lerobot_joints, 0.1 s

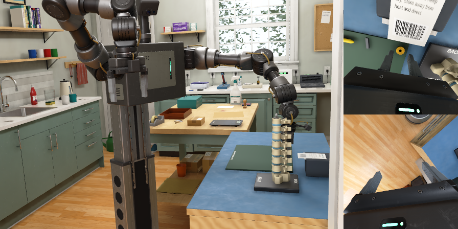R joints -32 138 34 104 -70 36 138, 481 -412 430, 0 0 -100, 0 100 0, 110. L joints 88 29 -127 69 -53 12 -15, 595 340 67, -1 0 -100, 50 -87 0, 38. Torso joints 917. Base. Camera 1450 -1097 577, -74 65 -18, 67 74 -5
{"right_j1.pos": -32.2, "right_j2.pos": 138.3, "right_j3.pos": 34.3, "right_j4.pos": 104.4, "right_j5.pos": -70.1, "right_j6.pos": 35.6, "right_j7.pos": 138.5, "right_grip.pos": 100, "left_j1.pos": 88.1, "left_j2.pos": 28.6, "left_j3.pos": -127.4, "left_j4.pos": 69.1, "left_j5.pos": -53.2, "left_j6.pos": 11.6, "left_j7.pos": -15.3, "left_grip.pos": 35, "t1.pos": 917.1, "forward.pos": 0.0, "left.pos": 0.0, "turn_left.pos": 0.0}

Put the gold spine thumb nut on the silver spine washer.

{"right_j1.pos": -32.2, "right_j2.pos": 138.4, "right_j3.pos": 34.3, "right_j4.pos": 104.3, "right_j5.pos": -70.1, "right_j6.pos": 35.6, "right_j7.pos": 138.5, "right_grip.pos": 100, "left_j1.pos": 88.0, "left_j2.pos": 28.6, "left_j3.pos": -127.4, "left_j4.pos": 68.9, "left_j5.pos": -53.1, "left_j6.pos": 11.4, "left_j7.pos": -15.4, "left_grip.pos": 35, "t1.pos": 917.1, "forward.pos": 0.0, "left.pos": 0.0, "turn_left.pos": 0.0}
